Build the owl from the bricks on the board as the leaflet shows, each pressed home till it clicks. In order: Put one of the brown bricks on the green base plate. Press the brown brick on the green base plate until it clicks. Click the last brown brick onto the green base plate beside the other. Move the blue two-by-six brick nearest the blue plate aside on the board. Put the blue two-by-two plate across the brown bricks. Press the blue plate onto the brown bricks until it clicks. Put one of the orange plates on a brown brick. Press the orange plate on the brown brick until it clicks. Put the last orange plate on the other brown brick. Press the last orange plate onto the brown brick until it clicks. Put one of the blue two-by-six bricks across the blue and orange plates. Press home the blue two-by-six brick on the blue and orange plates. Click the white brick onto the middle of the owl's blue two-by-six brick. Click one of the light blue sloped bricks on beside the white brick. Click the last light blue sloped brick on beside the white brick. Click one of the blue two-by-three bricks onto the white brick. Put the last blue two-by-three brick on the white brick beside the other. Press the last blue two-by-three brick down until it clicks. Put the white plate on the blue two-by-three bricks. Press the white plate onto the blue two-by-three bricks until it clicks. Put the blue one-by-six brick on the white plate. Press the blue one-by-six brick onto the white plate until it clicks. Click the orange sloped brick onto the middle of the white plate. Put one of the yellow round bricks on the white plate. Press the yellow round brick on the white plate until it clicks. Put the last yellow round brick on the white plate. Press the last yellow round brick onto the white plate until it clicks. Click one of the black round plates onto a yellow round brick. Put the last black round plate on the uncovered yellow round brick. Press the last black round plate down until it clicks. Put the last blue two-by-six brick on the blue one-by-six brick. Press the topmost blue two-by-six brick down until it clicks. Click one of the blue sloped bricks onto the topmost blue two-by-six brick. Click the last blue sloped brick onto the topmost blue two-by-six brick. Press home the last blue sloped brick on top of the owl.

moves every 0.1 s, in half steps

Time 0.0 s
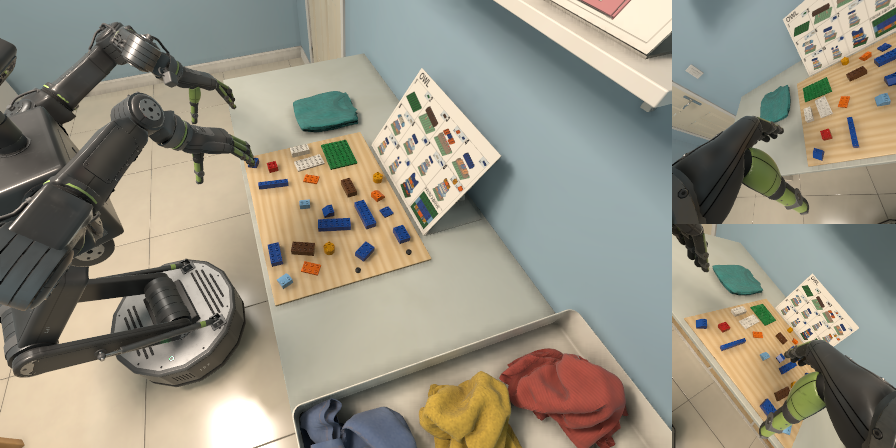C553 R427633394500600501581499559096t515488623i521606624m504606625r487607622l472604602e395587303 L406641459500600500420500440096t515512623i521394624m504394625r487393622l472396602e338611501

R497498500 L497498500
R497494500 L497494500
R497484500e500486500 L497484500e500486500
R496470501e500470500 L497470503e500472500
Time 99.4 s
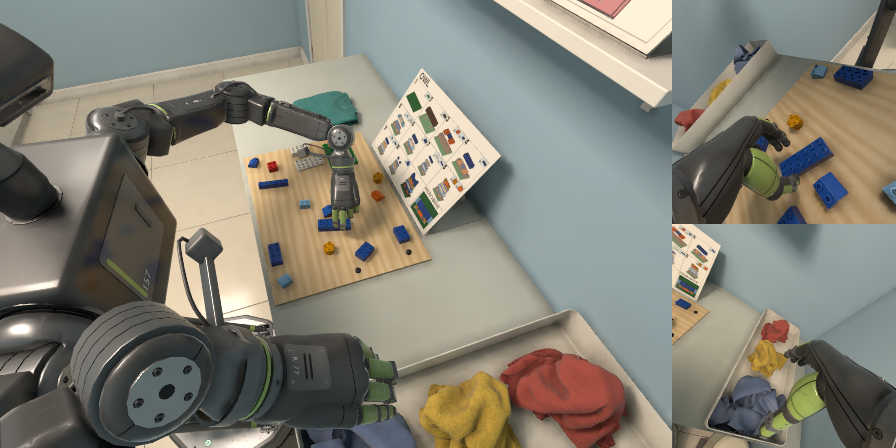C553 R491599272500600501599500515096t515488623i521606624m504606625r487607622l472604602e420553206 L494689399500600500497500600043t515483624i523425625m506424625r490460566l479461560e427625444

L499500501
hold
hold
L499510499
L499520499501500501500
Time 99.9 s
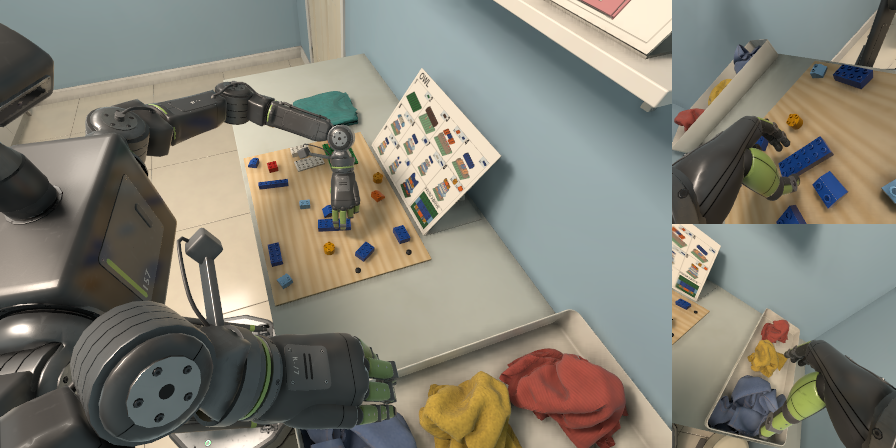C553 R491599272500600501599500515096t515488623i521606624m504606625r487607622l472604602e420553206 L494690399500600500497500600043t515483624i523425625m506424625r490460566l479461560e427625443

L499524499
L500522500
L500518500e504502496
L499512499
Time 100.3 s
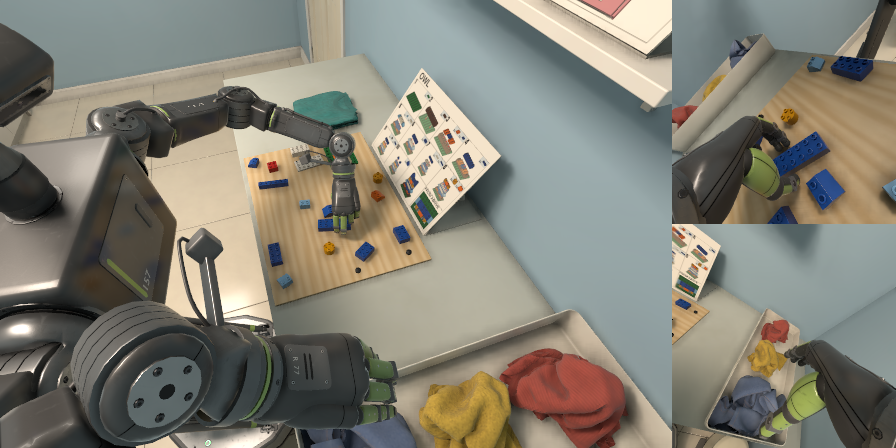C553 R491599272500600501599500515096t515488623i521606624m504606625r487607622l472604602e420553206 L494695399499600500497500600043t515483624i523425625m506424625r490460566l479461560e428627442

hold
hold
hold
Lt500495500i500505500m500504500
hold
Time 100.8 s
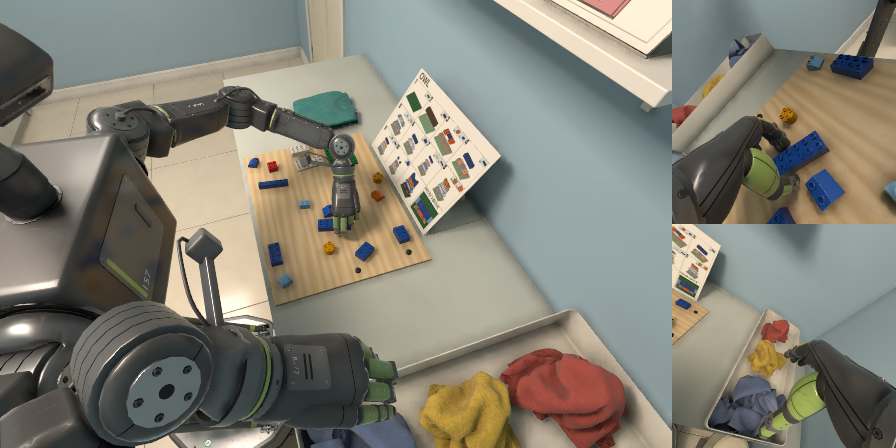C553 R491599272500600501599500515096t515488623i521606624m504606625r487607622l472604602e420553206 L494696399500600500497500600041t515482624i523426625m506425625r490460566l479461560e428627442

Lt500495500i500505500m500504500
Lt500496500i500505500m500504500
Lt500497500i500505500m500504500
Lt500497500i500505500m500504500
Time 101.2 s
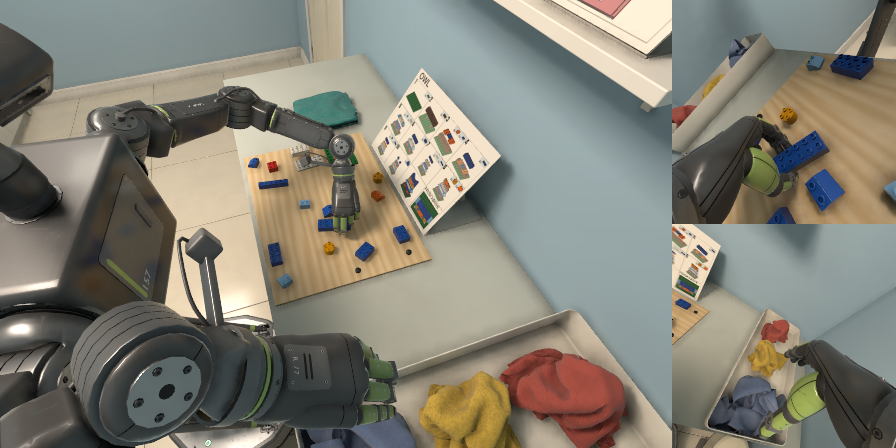C553 R491599272500600501599500515096t515488623i521606624m504606625r487607622l472604602e420553206 L494696399500600500497500600030t515476624i524432626m506431625r490460566l479461560e428627442

Lt500501500i500499500m500504500
Li500499500m500504500
Lt500493499i500505499m500502499
Lt501479495i499511497m500506497r500500497l501499498
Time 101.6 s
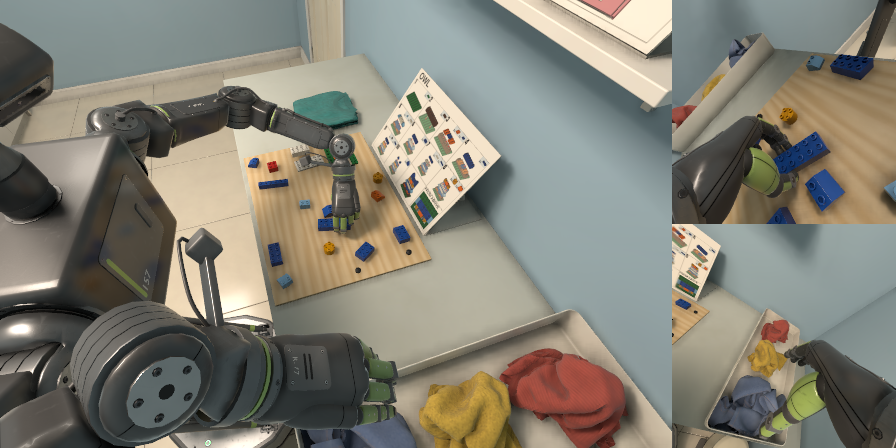C553 R491599272500600501599500515096t515488623i521606624m504606625r487607622l472604602e420553206 L494696399500600500497500600029t515477624i524433626m506433625r490460566l479461560e428627442

Lt503469490i498516495m499511495l501500497
Lt503468488i498517494m499514494r500500497l501500497
L497492500t504468488m499515494r500500497l501500497
L499478501r500500497
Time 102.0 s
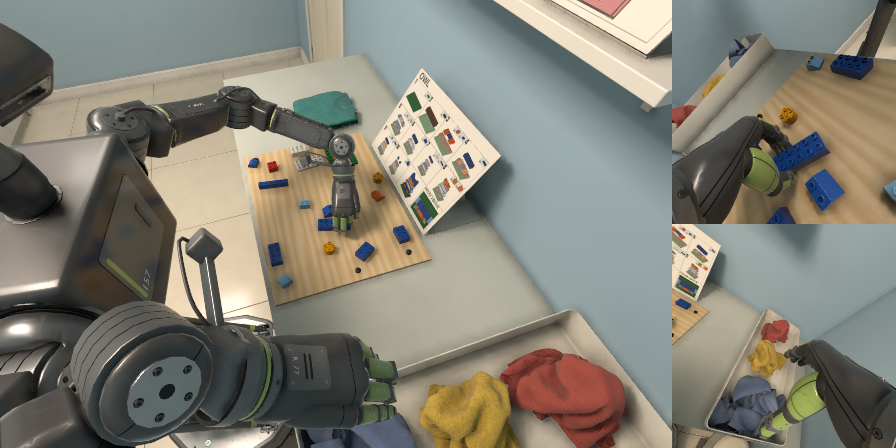C553 R491599272500600501599500515096t515488623i521606624m504606625r487607622l472604602e420553206 L494695399499600500497500600025t515474624i524434625m506433625r490460562l479461556e428627442

L498468507500492500500r500500497l500500498
L498464516500482500500r500500497l500500498
L498466530500474500500
L498470544500468500500i497517494r500499497l500499498
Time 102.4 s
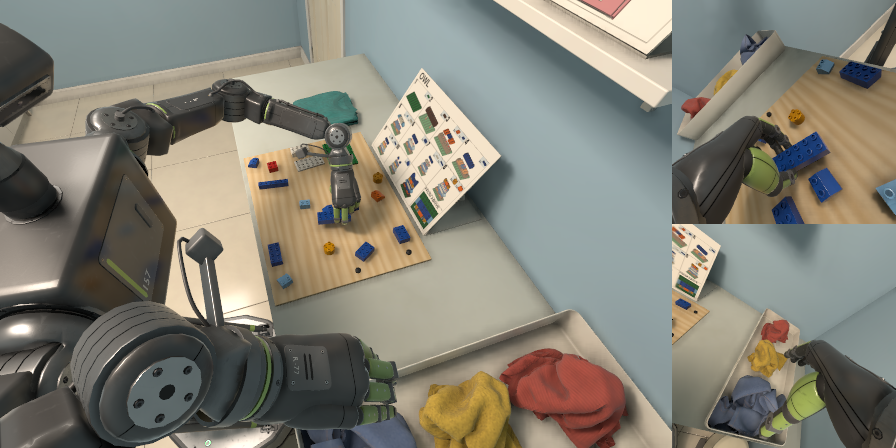C553 R491599272500600501599500515096t515488623i521606624m504606625r487607622l472604602e420553206 L494689403499600501485499599025t515474624i525434625m506433625r490460559l479461554e424623445

L499474554500466500500
L499478562500464500500
L499480565499464499500r500499499l500499499
L499482565501466499500
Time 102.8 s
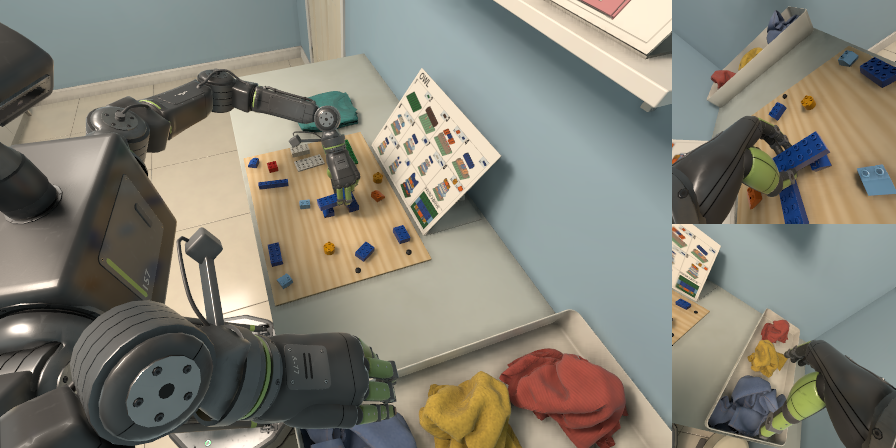C553 R491599272500600501599500515096t515488623i521606624m504606625r487607622l472604602e420553206 L494684416500600500459500591025t515474624i524434625m506433625r490459557l478460552e416619450

L499486565501466499500
L499488565500464500500r499499499l500499499e471478514
L497490566500464500500
L500490566500464500500
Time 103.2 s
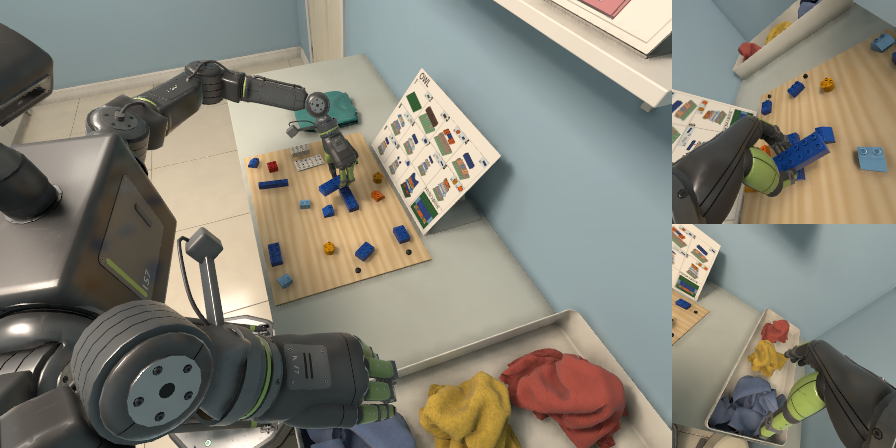C553 R491599272500600501599500515096t515488623i521606624m504606625r487607622l472604602e420553206 L494682429500600500438500579025t515474624i524434625m506433625r490458556l478458551e409615453

L499492565500464500500
L497492566501466499500
L497494566501466499500
L499494568500464500500
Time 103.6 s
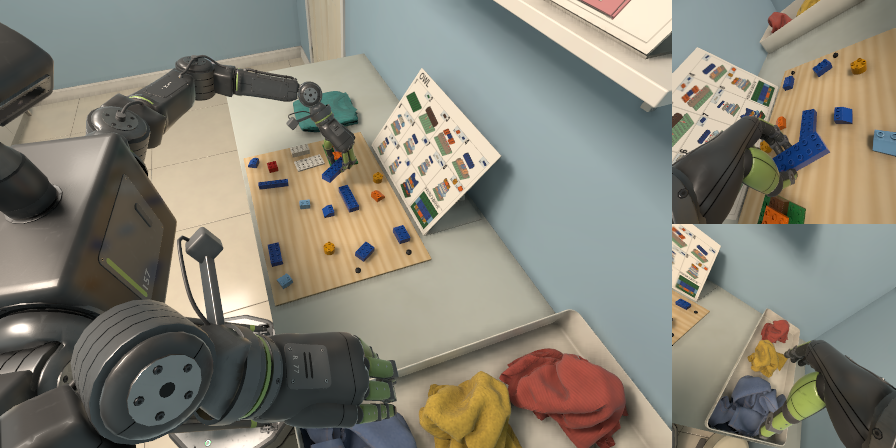C553 R491599272500600501599500515096t515488623i521606624m504606625r487607622l472604602e420553206 L494680446500600500418500557025t515474624i524434625m506433625r490458556l478458551e404613455

L499496565500464500500
L499496565501464499500
L499498565501466499500
L499498565500466500500
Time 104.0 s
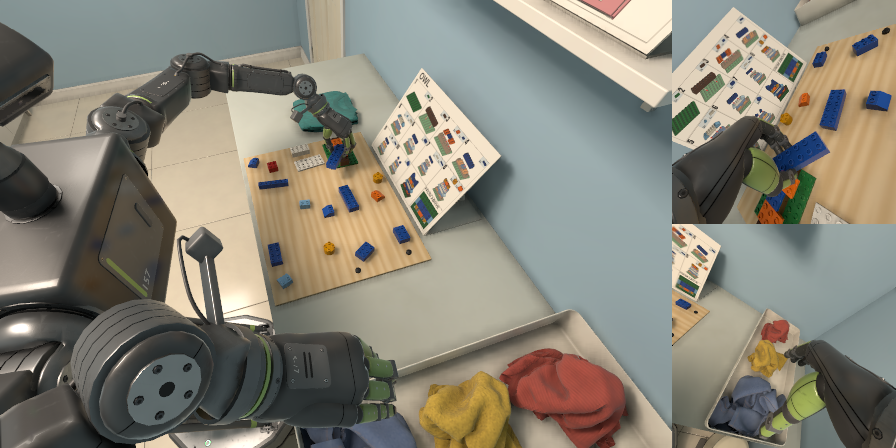C553 R491599272500600501599500515096t515488623i521606624m504606625r487607622l472604602e420553206 L494680461500600500405500533025t515474624i524434625m506433625r490458556l478458551e401612455

L500500564500464500500
L500502558503464500500
L499504551503466500500
L498504544501466499500
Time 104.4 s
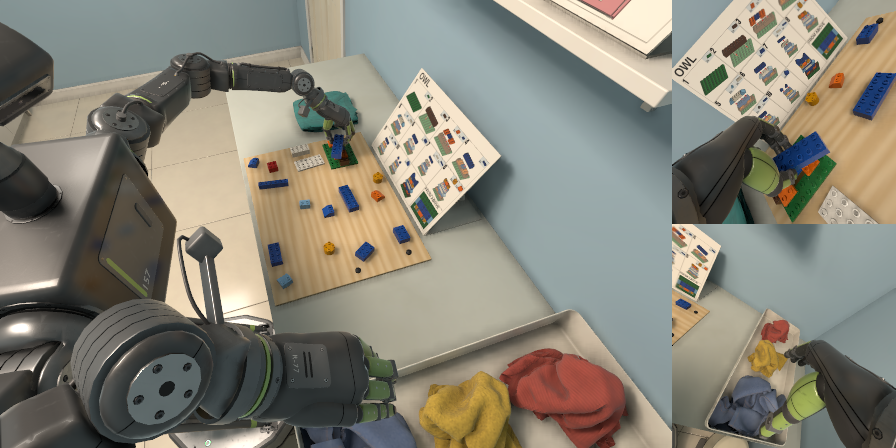C553 R491599272500600501599500515096t515488623i521606624m504606625r487607622l472604602e420553206 L494681474500600501400500506025t515474624i524434625m506433625r490458556l478458551e402612455

L499506537500464500500
L498506530500464500500e504492501
L500506520501470499500
L500508511501478499500
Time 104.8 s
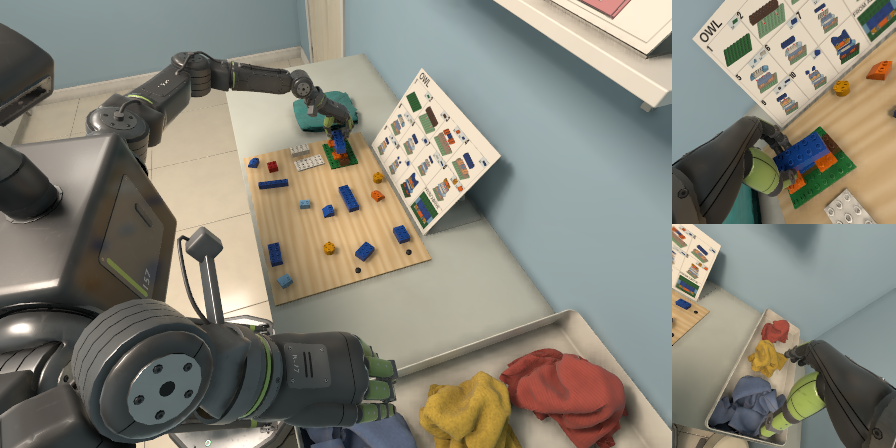C553 R491599272500600501599500515096t515488623i521606624m504606625r487607622l472604602e420553206 L494683481500600501402500480025t515474624i524434625m506433625r490458556l478458551e402611455

L499506504500486500500
hold
hold
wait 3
L497496497
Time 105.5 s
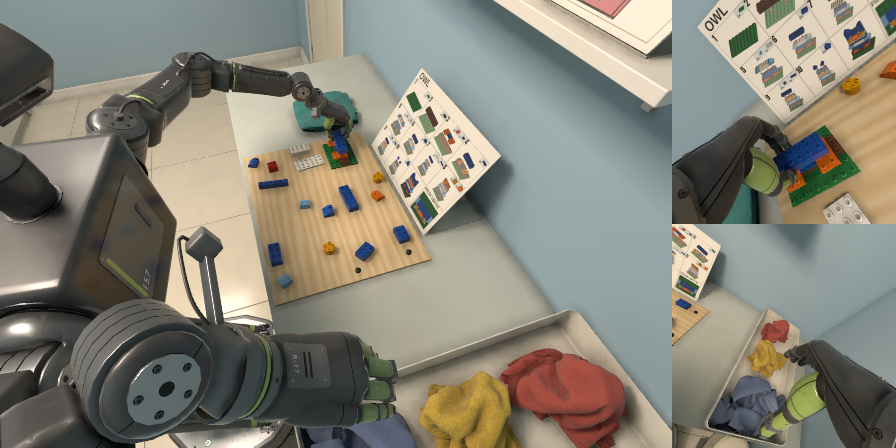C553 R491599272500600501599499515096t515488623i521606624m504606625r487607622l472604602e420553206 L494684482500600500403500474025t515474624i524434625m506433625r490458556l478458551e402611455

hold
hold
hold
L499500499500496500500
L499502496497494500500
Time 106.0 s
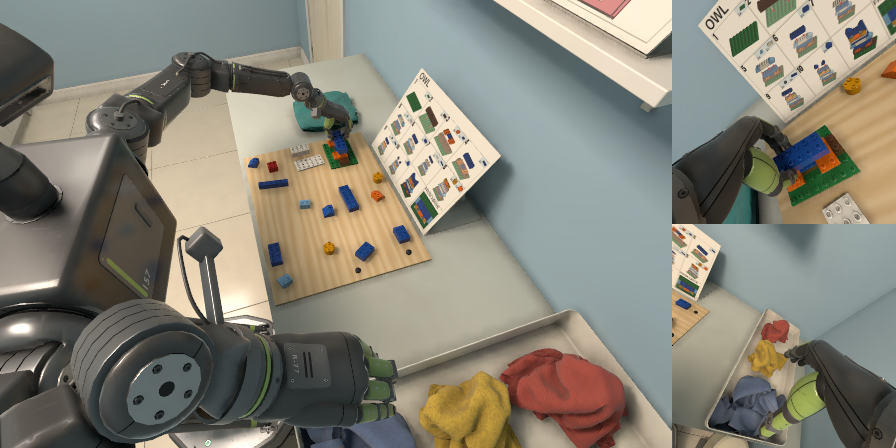C553 R491599272500600501599500515096t515488623i521606624m504606625r487607622l472604602e420553206 L494685482500600500404500473025t515474624i524434625m506433625r490458556l478458551e402611455

L499504496
L499504499500498500500
L500504497
Lt505469488i497518494r500499500
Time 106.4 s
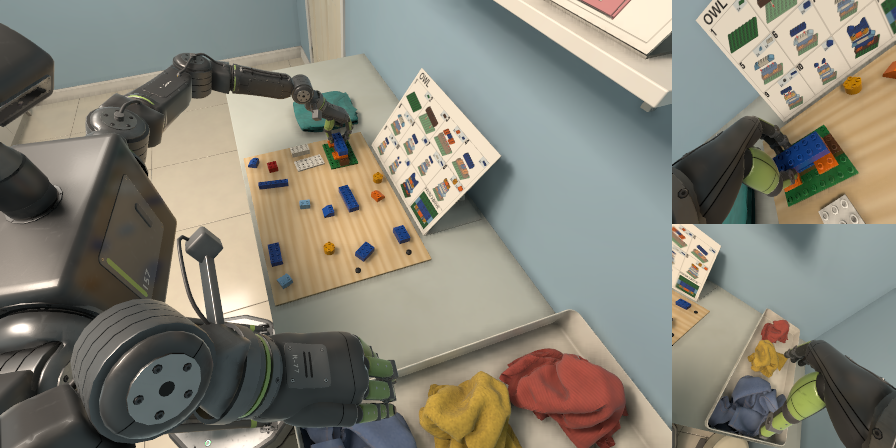C553 R491599272500600501599500515096t515488623i521606624m504606625r487607622l472604602e420553206 L494686481500600499404500471025t515474624i524434625m506433625r490458556l478458551e403612455

L499498499
hold
hold
L499498499499504499500
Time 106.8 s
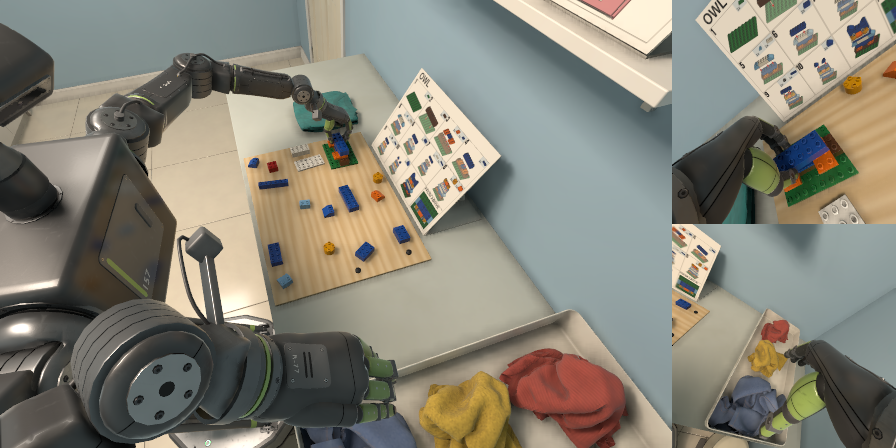C553 R491599272500600501599500515096t515488623i521606624m504606625r487607622l472604602e420553206 L494686481500600499404500472025t516474624i523434625m505434625r490457556l478458551e403612455

L497500500497510497500
Lt503469488m500513495
hold
L500500497
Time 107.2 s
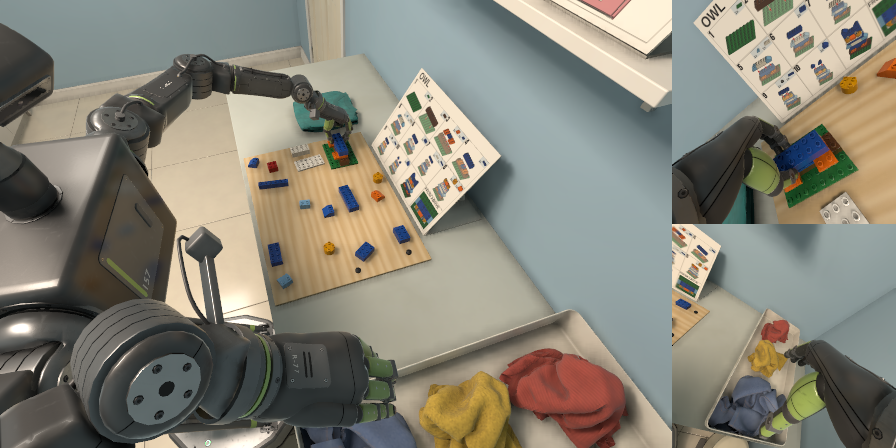C553 R491599272500600501599499515096t515488623i521606624m504606625r487607622l472604602e420553206 L494687482501600498403501475025t516474624i523434625m506434625r490457556l478458551e403613455

L500502497
L499506499
L499512499
L497516497
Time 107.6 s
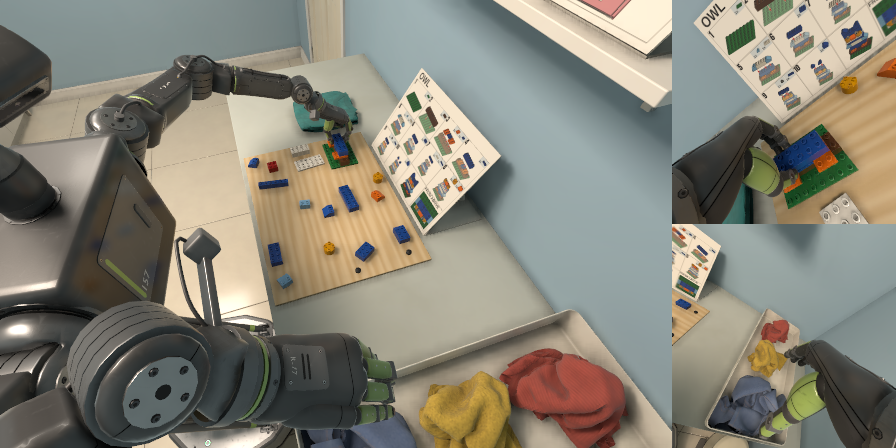C553 R491599272501600501599499515096t515488623i521606624m504606625r487607622l472604602e420553206 L494687482502600498403501475025t516474624i523434625m506434625r490457556l478458551e403613455

L497520497t502469488m500513495
L499526499
L499528499
L497526497
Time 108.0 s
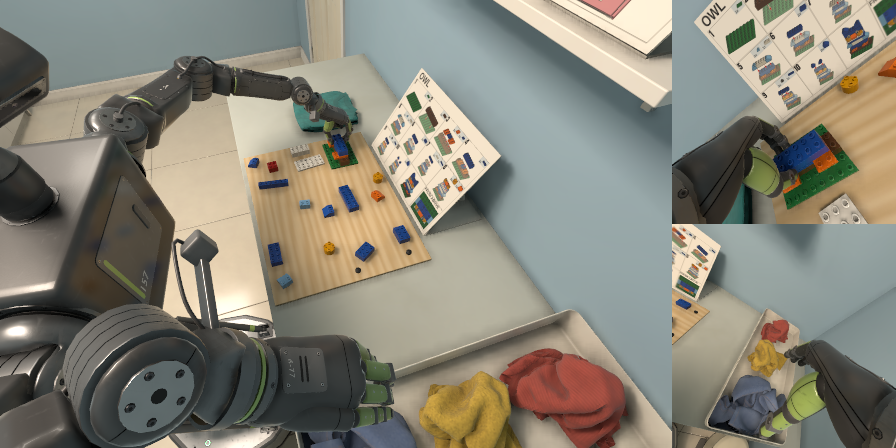C553 R490599271501600501599499515096t515488623i521606624m504606625r487607622l472604602e420553206 L494688482502600498403502475025t515475624i523434625m506434624r490457556l478458551e403614455

L497524497
L497514497
L497504497
L497504497
L497504497
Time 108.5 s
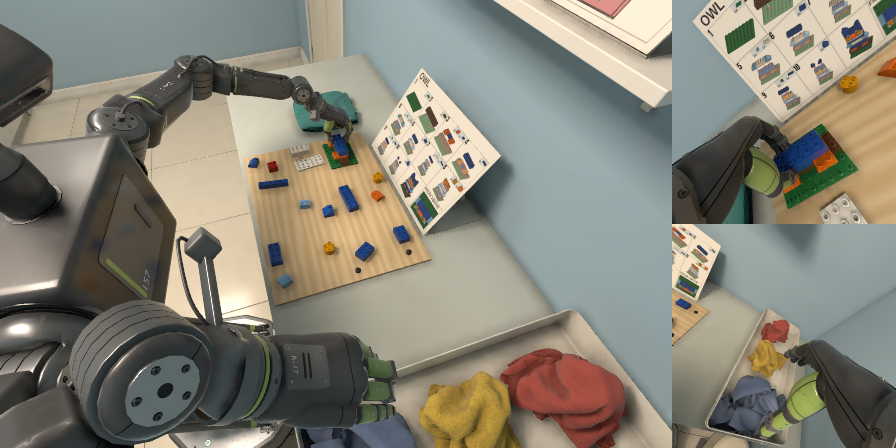C553 R491599272500600501599499515096t515488623i521606624m504606625r487607622l472604602e420553206 L494688482501600498403501475025t515475624i523434625m506434624r490457556l478458551e403613455

hold
hold
L499498499500500500500
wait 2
L499498499
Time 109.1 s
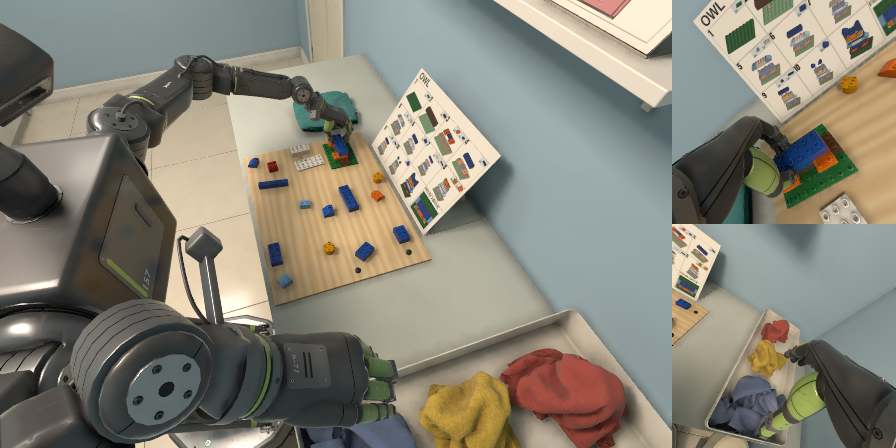C553 R491599272500600501599499515096t515488623i521606624m504606625r487607622l472604602e420553206 L494687482502600498403501475026t515475624i523434625m506434625r490457556l478458551e403613455

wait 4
Lt502477493i499512496m500510496
L497500497t500493499i500504499m500503499
L497502497t500501500i500499500m500499500
L497502497500502503500t500503500i500497500m500497500
Lt500505500i499495500m500495500
L499500499500500500500t500506500i500493500m500492500r500501502l500501501
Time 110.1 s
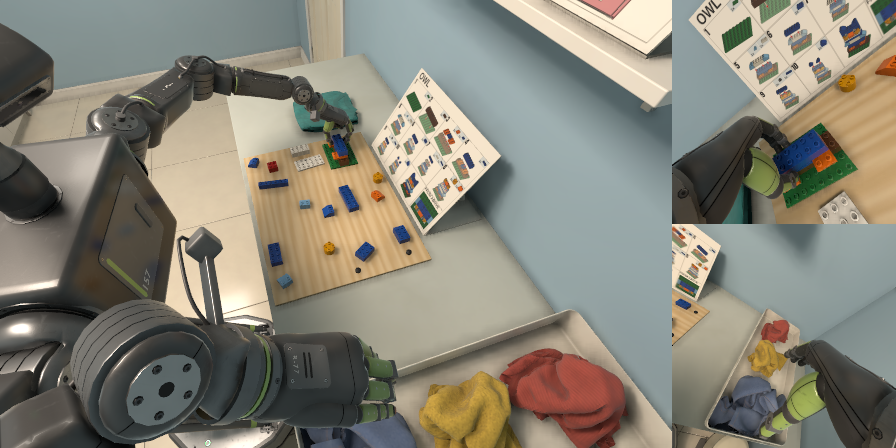C553 R491599272500600501599500515096t515488623i521606624m504606625r487607622l472604602e420553206 L494688481500600498403500476033t515478624i523430625m506430625r490457556l478458551e403613455

Lt500504500m500495500r500502506l501502505
Li501497500r500501504l501502504
L499492499r500503504l501501506
L499482499r500502504
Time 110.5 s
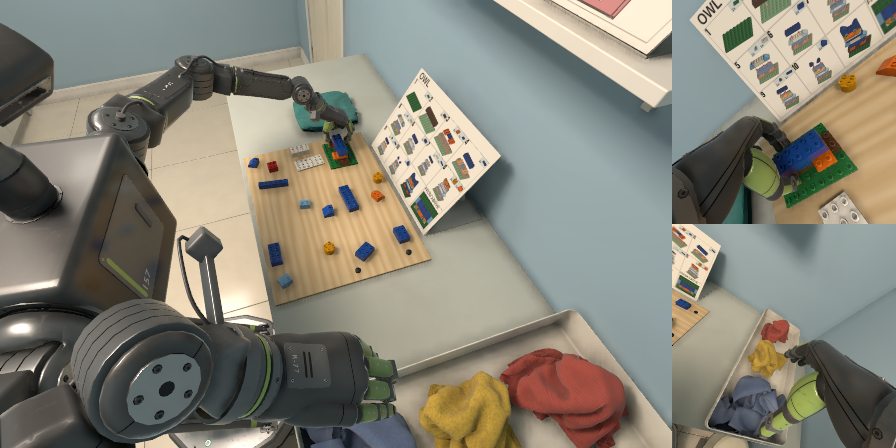C553 R491599272500600501599500515096t515488623i521606624m504606625r487607622l472604602e420553206 L494688481501600498403500476042t515482624i523425625m506425625r490460562l479461557e403613455

L499472499t500499500l500500504
L499468499
L504470496r500499501
L520478492503498500500r500499501
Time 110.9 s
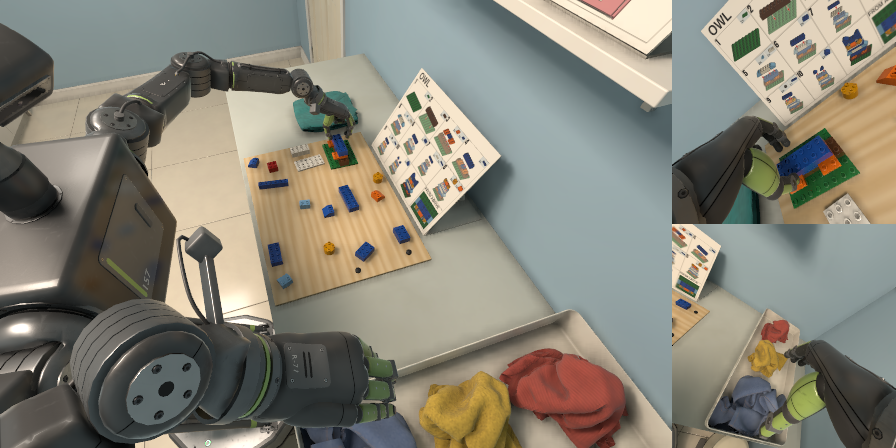C553 R491599272500600501599499515096t515488623i521606624m504606625r487607622l472604602e420553206 L494682481501600498403500475041t515481624i524425625m506425625r490460565l478461560e402611455

L533486488503496500500r500499501
L536494488
L527498491501498501500r500500501
L514498495501498501500
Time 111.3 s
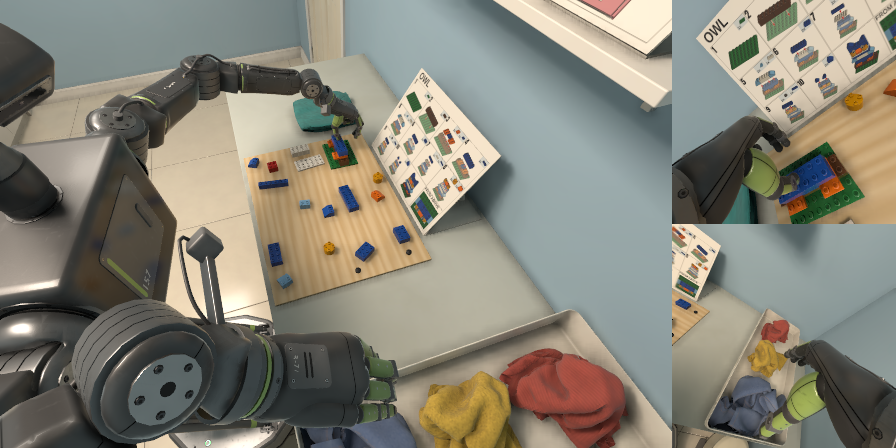C553 R491599272500600501599500515096t515488623i521606624m504606625r487607622l472604602e420553206 L501681479500600499404500473041t515481624i524425625m506425625r490460566l478461560e408613454

hold
hold
L497498497
hold
